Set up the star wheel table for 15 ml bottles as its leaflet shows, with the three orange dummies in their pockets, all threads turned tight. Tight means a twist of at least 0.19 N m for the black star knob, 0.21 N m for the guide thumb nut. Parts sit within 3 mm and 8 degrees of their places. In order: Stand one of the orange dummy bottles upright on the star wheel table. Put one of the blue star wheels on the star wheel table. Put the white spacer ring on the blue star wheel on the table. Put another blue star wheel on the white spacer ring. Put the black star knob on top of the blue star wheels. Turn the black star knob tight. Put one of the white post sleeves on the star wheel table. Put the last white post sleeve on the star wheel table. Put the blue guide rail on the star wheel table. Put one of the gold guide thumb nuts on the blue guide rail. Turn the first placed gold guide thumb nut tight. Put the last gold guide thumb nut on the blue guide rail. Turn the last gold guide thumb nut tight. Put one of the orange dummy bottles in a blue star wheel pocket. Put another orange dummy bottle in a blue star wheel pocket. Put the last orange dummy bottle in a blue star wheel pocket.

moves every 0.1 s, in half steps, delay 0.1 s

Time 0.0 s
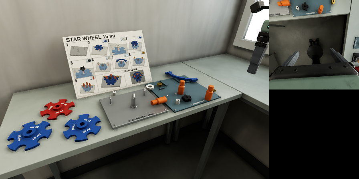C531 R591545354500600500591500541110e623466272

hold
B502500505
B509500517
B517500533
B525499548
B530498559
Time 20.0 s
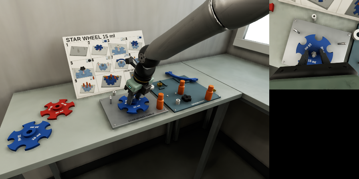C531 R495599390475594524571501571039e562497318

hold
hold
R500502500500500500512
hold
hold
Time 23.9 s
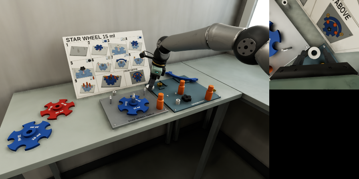C531 R518604431475597504513500599062e576528352

R500500500498500501460
R500500500498500501460
R500500500500500500460
R500500500500500500490
R500500500500500500490
R500500500500500500490
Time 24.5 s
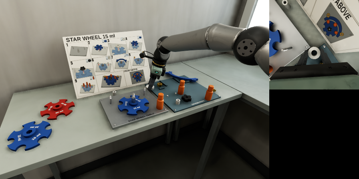C531 R518605431474597503513501599042e576528352

hold
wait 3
R500486500
R498466496
R490442482500506500500
R480430463500514500500
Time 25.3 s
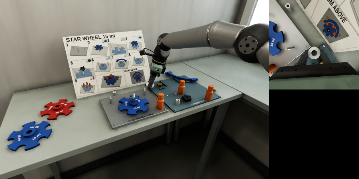C531 R517601430474597503513500599042e576526352

R468440440500522500500
R458460423500528500500
R453472414499530498500
R454474411499532498500
R452478412500532500500
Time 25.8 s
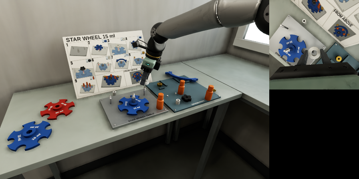C531 R507587411476597509537500593042e573506337

R452478412500532500500
R457482421500528500500e470466432
R465490435500524500500
R479508461498514501500
R492520486498506501500
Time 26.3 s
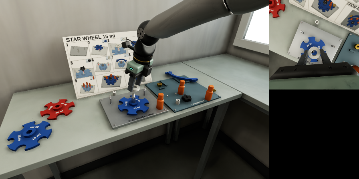C531 R496582390479596516560500580042e565495319

R499516498
hold
R500500500
hold
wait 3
R502510499
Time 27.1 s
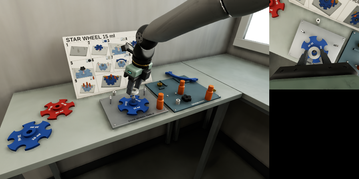C531 R495585389479597515561501579042e564495318

R502520499
R500526500
R500526500
R500524500
R500522500
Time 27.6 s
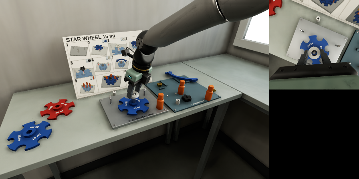C531 R496590389479597515561501579042e563497319

R500526500
R500528500
R500522500
R500514500
hold
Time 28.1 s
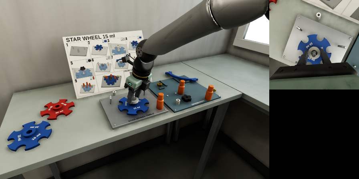C531 R496597389479597515561501579042e562499321

R500502500
hold
hold
R500502500500500500512
hold
R500500500
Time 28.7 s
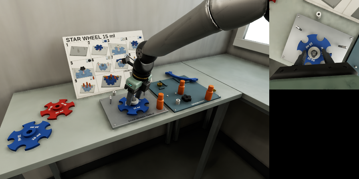C531 R496598389479597515561501579054e562499321

hold
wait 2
R500484500
R497462499
R487434493501498502500
R471418488502498504503
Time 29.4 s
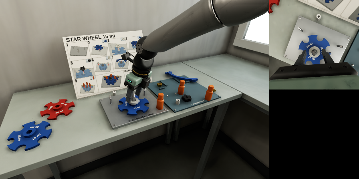C531 R495594389479596515561501579054e563498320

R444430476507494508500
R416458463509492513500
R403486455510490515500
R399504457511490517500
R397512458511490517500
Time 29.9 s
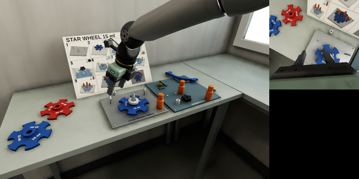C531 R476580380468592520555501583057e561495314

R398512455511490517500
R398512455511490517500
R398512455511490517500
R398512455510490518500
R398512455510490519500
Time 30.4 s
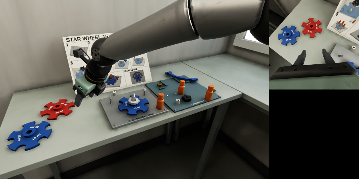C531 R447583368452584526547500588057e550504309

R399512457510490519500
R398512455508490519500
R398512455508490519500
R399512457508490519500
R407514459508490519500
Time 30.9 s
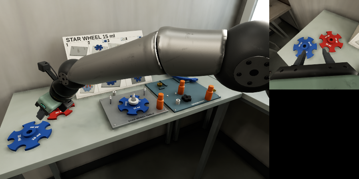C531 R419586356436572527538500592057e538519304

R419518464507492517500
R449526478
R480532493502498504500
R496518502
hold
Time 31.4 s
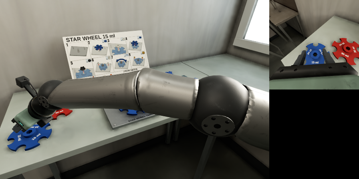C531 R405593349428565526534500594057e530539302

R500502500
hold
hold
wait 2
R498510501
R495522503
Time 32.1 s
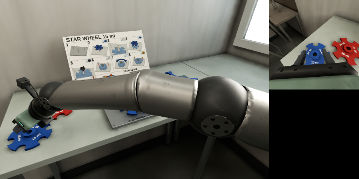C531 R405593349428565526534500594057e530540302

R493534504
R492534507
R496532505
R498528501
R499516498
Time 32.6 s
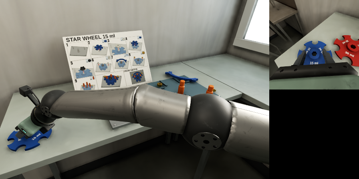C531 R403601350428565526534500594057e529549304

R498510501
hold
hold
hold
R500500500500500500460
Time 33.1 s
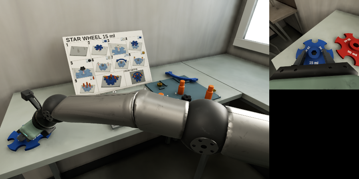C531 R403604350428565526534500594057e529552304

R500500500500500500460
R500500500500500500460
R500500500500500500490
R500500500500500500490
R500500500500500500490
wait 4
R500482500
R505466502
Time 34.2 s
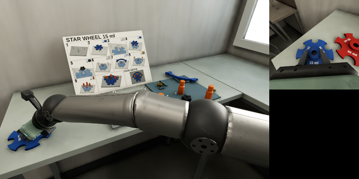C531 R403604350428565526534500594039e529552304

R526462511501506502500
R549468519500512500500
R566470525500514500500
R583474535500516500500
R597476541499520498500
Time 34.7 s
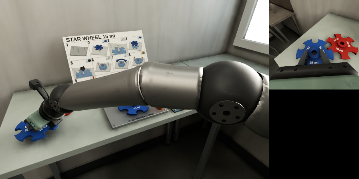C531 R410596353429564530539500592039e533530302

R603476542499522498500
R603478542499524498500
R602478545499524498500
R601476543500522500500
R603478542500522500500
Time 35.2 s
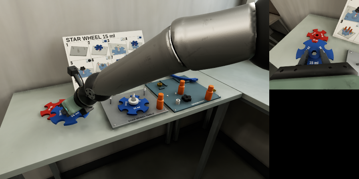C531 R440588366437564544558500581039e543506297

R604478544499522498500
R601476543501522497500
R601476543501522497500
R601478543500524500500
R602478545500524500500
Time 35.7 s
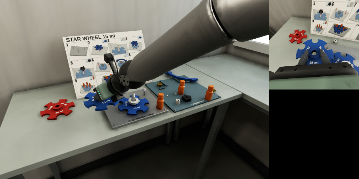C531 R468582378448564556573500568039e552493292

R600476541500522500500
R592482539499520498500
R571500530499516498500
R544518519500510500500
R524526510
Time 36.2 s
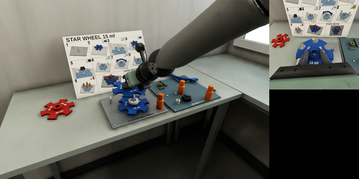C531 R493577388460565565585500553039e559487290

R509526504500502500500
R500516500
R497506499
R500500500
hold
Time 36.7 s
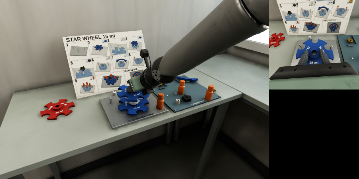C531 R496582390461565566586500551039e557488291

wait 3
R500510500
R499522498
R499528498
R500526500
R501526502
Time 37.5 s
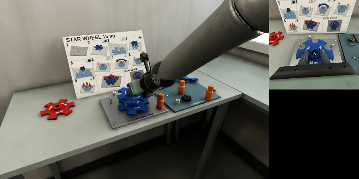C531 R496586389461565566586500551039e556490293

R500524500
R502520499
R502514499
hold
hold
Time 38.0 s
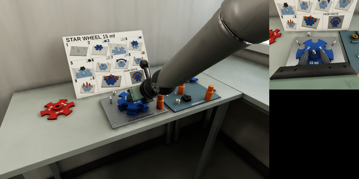C531 R496592390461565566586500551039e554493295

hold
R500502500500500500512
hold
hold
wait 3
R500486500
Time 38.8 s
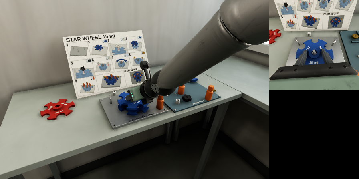C531 R496592390461564566586500551051e553493294

R504468500497498499500
R522450504493494495500
R546446509485490490510
R566464512478484485500
R578488514472480481500e601464573
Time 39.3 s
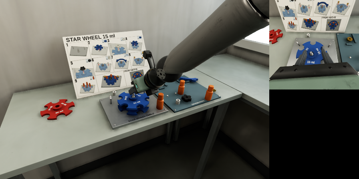C531 R501583390461570561584500554061e564485298

R587498519470478478500
R595500516469474476500
R604500519470472473500
R605500518470474471500
R605502518470474466500
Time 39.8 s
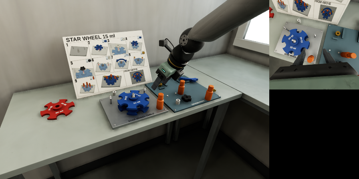C531 R526581395469590531570500571061e587479314

R608502519472474465500
R599512519476476468500
R586526517482478471500
R561542512488484477500
R538552507492492486500
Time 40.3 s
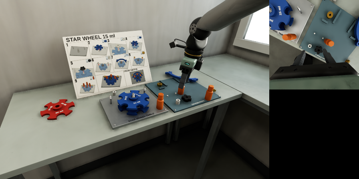C531 R553584400493600504551500586061e591484325

R517554502496496493500
R505544502
R500526500
R500512500
hold
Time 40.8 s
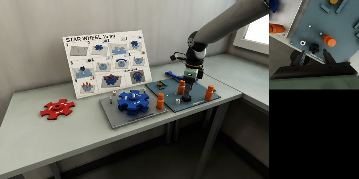C531 R558596401500600500547500588061e589489331

hold
hold
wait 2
R500512500
R499524498
R497532499
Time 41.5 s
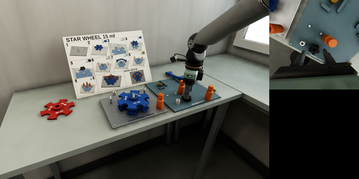C531 R558598401500600500547500588061e589489331

R498532501
R500524500
R500510500
R500504500
R500502500500500500460
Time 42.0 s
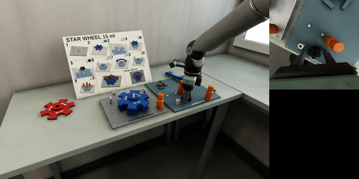C531 R558604401500600500547500588061e587492333

R500500500500500500460
R500500500500500500460
R500500500500500500490
R500500500500500500490
R500500500500500500490
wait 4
R500486500
R499468498
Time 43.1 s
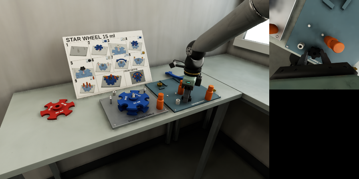C531 R558604401500600500547500588041e587492333

R490442499500494500500
R478424496500486500500
R454426491500474500500
R431440485500460500500
R414464483499450498500
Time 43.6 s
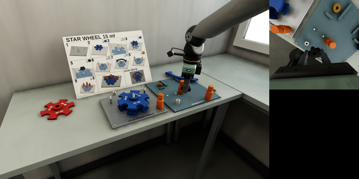C531 R553588400500600501537500593041e589487328

R406482483500446500500
R401492481500444500500
R401494481500444500500
R401494481500444500500
R404494482500444500500
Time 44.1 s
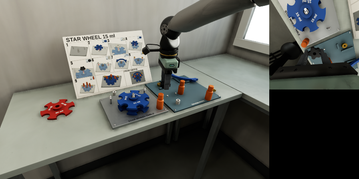C531 R527583395500600500487500599041e580492329

R403494480501446502500
R404496482499446503500
R419498485500452500500
R437504489500464500500
R462514493501480502500
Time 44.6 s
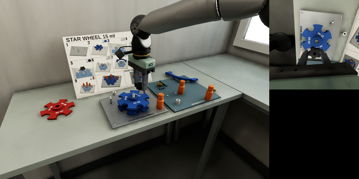C531 R501581390500600500440500580041e568503332

R485522497501492502500
R497516499500498500500
hold
hold
hold
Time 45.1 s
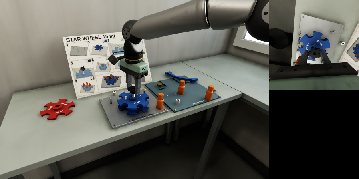C531 R496585389500600500433500574041e565508332

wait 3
R502506499
R502512499
R501512502
R501512502
R500514500
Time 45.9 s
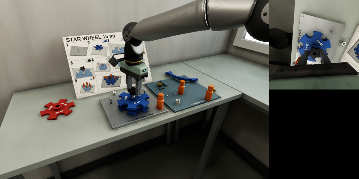C531 R496586389500600500433500574041e565508333

R500512500
R502506499
hold
hold
R502502499500522500500
R500502500500546500500
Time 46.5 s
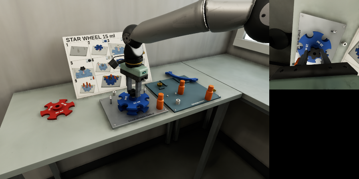C531 R496588389500600500433499574041e565508333

R500502500500574500500
R500502500500598500500
R500502500500608500500
R500502500500610500500
R500502500500610500500
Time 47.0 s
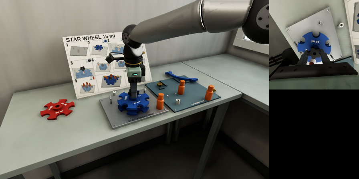C531 R496588388500600500490500599041e562508330

R500502500500610500500
R500502500500610500500
R500502500500610500500
R500502500500610500500
R500502500500610500500
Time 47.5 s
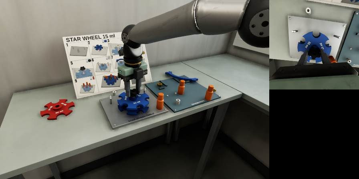C531 R496588389500600500586500551041e557509326

R500502500500610500500
R500502500500610500500
R502502499500610500500
R502502499500610500500
R502502499500610500500
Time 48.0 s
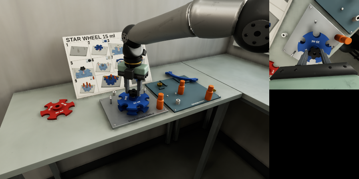C531 R496588389500600500587500451041e553510322

R502502499500610500500e480508479
R502502499500608500500
R502502499500608500500
R502502499500610500500
R502502499500606500500
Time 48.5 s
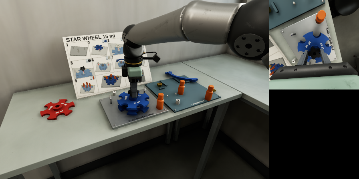C531 R496589389500600500503500400041e549512318

R502502499500584500500
R502502499500558500500
R500502500500530500500
R500502500500510500500
hold
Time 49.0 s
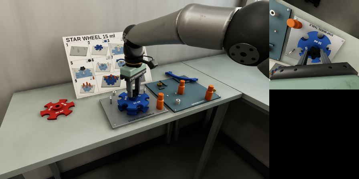C531 R496589389500600500439500420041e547514315

hold
R500502500500500500513
hold
hold
R500498500500498500500
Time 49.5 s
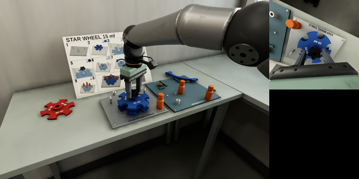C531 R497589389500600500438500421054e547514315

R500498500500486500500
R500500500500468500500
R500500500500440500500
R500500500500408500500
R501500497500390500500
